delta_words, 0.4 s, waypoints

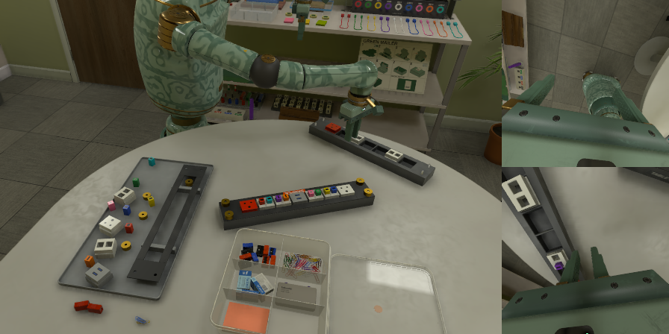R 331 672 1055, -1 100 0, -76 -1 -65, 22. L 217 530 1633, 0 100 0, -19 0 -98, 110. Base. Camera 763, 1 61 80, 100 -1 0

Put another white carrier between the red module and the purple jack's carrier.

R left 28 down 1 near 17 tipaway 0 open 24 L right 0 tipaway 0 B500500500
